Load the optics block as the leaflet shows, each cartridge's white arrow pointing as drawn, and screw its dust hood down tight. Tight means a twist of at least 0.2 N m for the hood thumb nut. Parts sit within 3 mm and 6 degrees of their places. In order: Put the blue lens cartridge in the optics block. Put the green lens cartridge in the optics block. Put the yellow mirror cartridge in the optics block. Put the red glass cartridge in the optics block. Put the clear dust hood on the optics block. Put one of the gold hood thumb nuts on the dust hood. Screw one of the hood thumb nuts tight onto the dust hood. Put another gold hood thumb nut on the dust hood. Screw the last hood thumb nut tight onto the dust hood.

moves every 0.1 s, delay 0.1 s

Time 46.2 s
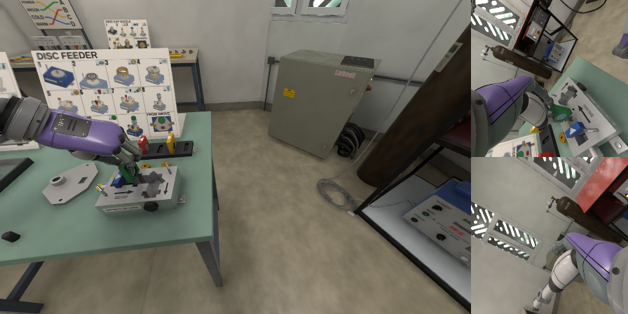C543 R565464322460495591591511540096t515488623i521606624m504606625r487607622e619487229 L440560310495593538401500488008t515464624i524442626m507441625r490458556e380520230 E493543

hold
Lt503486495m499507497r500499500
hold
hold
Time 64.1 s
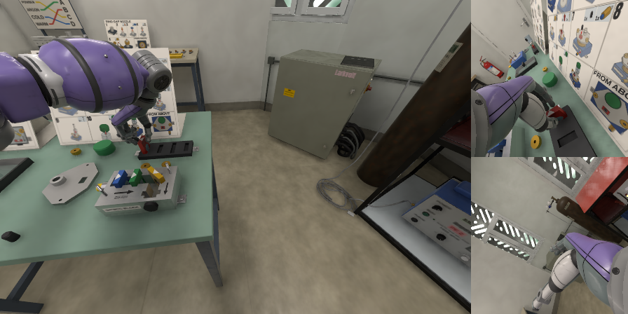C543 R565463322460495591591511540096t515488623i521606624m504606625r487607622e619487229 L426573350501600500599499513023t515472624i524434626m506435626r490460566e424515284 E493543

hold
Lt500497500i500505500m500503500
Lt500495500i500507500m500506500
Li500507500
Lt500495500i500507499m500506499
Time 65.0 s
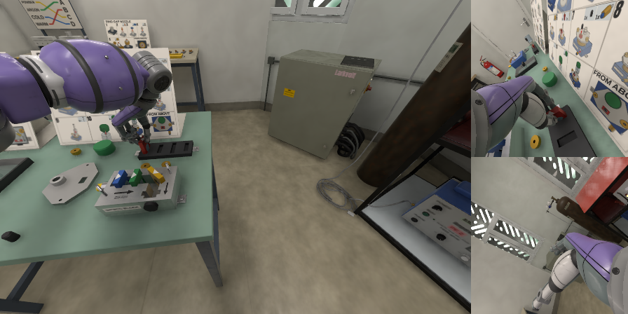C543 R565463322460495592591511540096t515488623i521606624m504606625r487607622e619487229 L426573350501600500599499513010t515469625i524444626m506444626r490460566e424515284 E493543

Lt502483494i499506497m500503497r500500497
Li499507497m500505497
L500500500t501487496i498508497m499507497r500500497
Lr500500497
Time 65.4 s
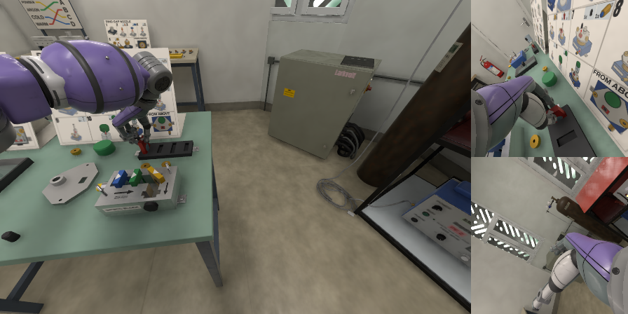C543 R565463322460495592591511540096t515488623i521606624m504606625r487607622e619487229 L426574350501600500599499513008t515465624i524443625m507442625r490460563e424515284 E493543

hold
Lr500500497
L500499500
L500491500
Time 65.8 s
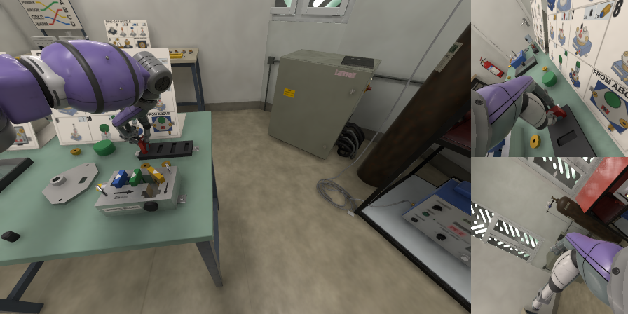C543 R565463322460495592591511540096t515488623i521606624m504606625r487607622e619487229 L426574350501600500599499513008t515466624i524443625m506443625r490460560e424515284 E493543

L500480500m500506498r500499498
L500468500
L500460499500502500500e501477495
L502458495500511500500m500506497r500499498
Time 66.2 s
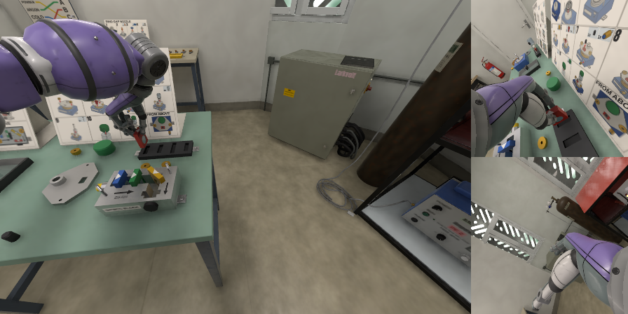C543 R565463322460495592591511540096t515488623i521606624m504606625r487607622e619487229 L426563350501600500599499513008t515466624i524444625m506443625r490459557e424511283 E493543

L504461492500522500500
L505476488500534500500
L507489485500544500500e459489469
L509497482500547500500e458494465
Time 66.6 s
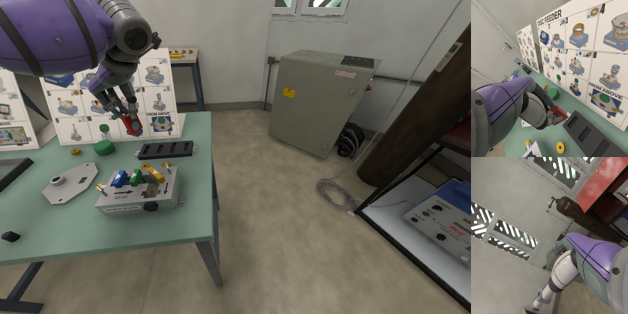C543 R565464322460495591591511540096t515488623i521606624m504606625r487607622e619487229 L428550346500600500596500473008t515466624i524444625m506443625r490458556e416502276 E493543

L510499482500549499500e459502464
L509500483500548499500e462508464
L509500483500548499500e466512465
L509500482500549499500e470513465
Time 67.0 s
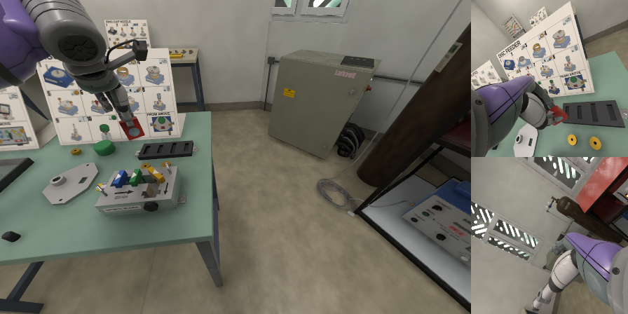C543 R565464322460495591591511540096t515488623i521606624m504606625r487607622e619487229 L432550339500600500561500421008t515466624i524444625m506443625r490458556e398502261 E493543

L508500483500549500500
L509499483500548499500
L509500483500549499500
L508501484500548499500
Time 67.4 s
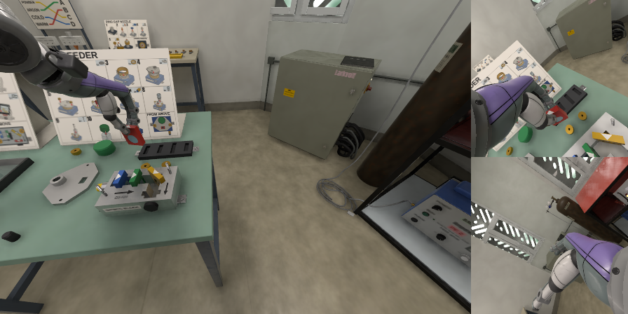C543 R565464322460495591591511540096t515488623i521606624m504606625r487607622e619487229 L437549330499600500482500402008t515466624i524444625m506443625r490458556e388508248 E493543

L508501484499549499500e496510496
L509500484499549499500e501507505
L509500483500549499500e504506511
L509500483499550499500
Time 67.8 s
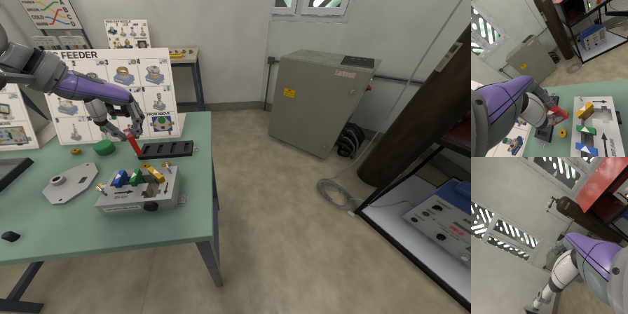C543 R565463322460495591591511540096t515488623i521606624m504606625r487607622e619487229 L441549323499600501421500439008t515466624i524444625m506443625r490458556e386513245 E493543

L510500483499550499500
L510501483499550500500
L510501484499549500500e519500529
L510500483498549500500e521499529
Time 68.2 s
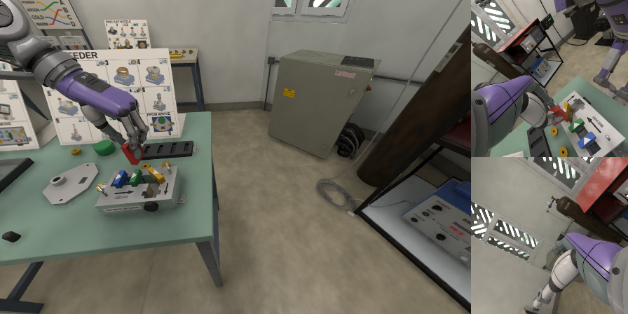C543 R565464322460495592591511540096t515488623i521606624m504606625r487607622e619487229 L444550316500600502400500501008t515466624i524444625m506443625r490458556e390516254 E493543

L510500483499549500500e522500528
L510500483499549500500e523500527
L509500483499549501500e523498524
L510503483499549501500e522494520
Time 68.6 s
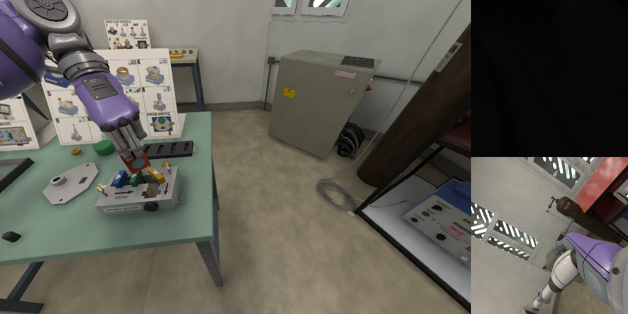C543 R565464322460495592591511540096t515488623i521606624m504606625r487607622e619487229 L449550308501600502433500574008t515466624i524444625m506443625r490458556e398515265 E493543

L510507484499546501500e520482514
L507517489499532501500e513483507
L503527493499518501500e506496504
L500525497499507500500e502504503
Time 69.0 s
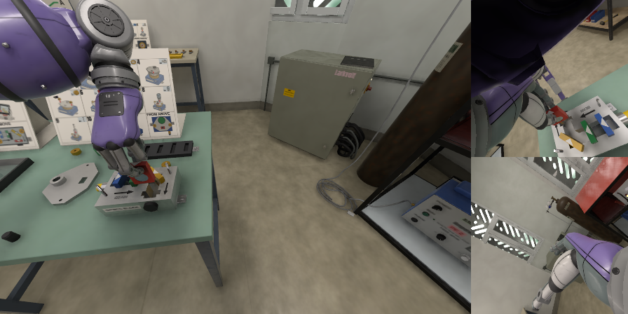C543 R565464322460495592591511540096t515488623i521606624m504606625r487607622e619487229 L452555302500600501484499599008t515466624i524444625m506443625r490458556e406510271 E493543

L500515500
L500507500500500500500
hold
hold
